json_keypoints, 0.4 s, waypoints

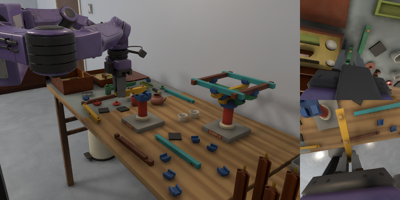R 439 -200 1006, 0 0 -100, 28 -96 0, 15. L 589 497 859, 0 0 -100, 30 -96 0, 32. Base. Camera 269 -1027 1304, 30 88 -36, 95 -32 0
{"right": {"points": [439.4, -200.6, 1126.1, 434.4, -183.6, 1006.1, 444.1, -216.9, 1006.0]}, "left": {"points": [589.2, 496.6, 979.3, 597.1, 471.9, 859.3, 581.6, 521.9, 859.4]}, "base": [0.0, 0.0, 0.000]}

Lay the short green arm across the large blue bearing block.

{"right": {"points": [439.2, -199.9, 1126.1, 435.4, -187.0, 1006.0, 443.2, -213.7, 1006.1]}, "left": {"points": [588.3, 496.1, 969.3, 595.4, 474.6, 849.3, 581.6, 517.9, 849.3]}, "base": [0.1, 0.0, 0.000]}
